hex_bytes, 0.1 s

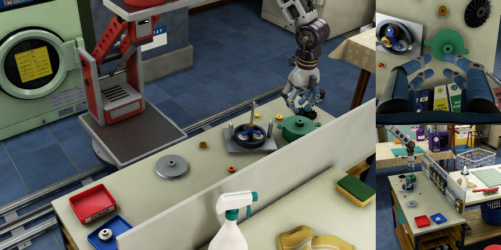R 363 769 1096, 1 100 0, 94 -1 34, 24, tips 18 -21 145, 18 20 145, -18 18 145, -18 -18 145. Base. Camera 911, 0 61 79, 100 0 0

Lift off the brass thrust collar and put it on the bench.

82D6C6769800800800DDD80084E7E48007907D480077D7D580087E7D4800800800
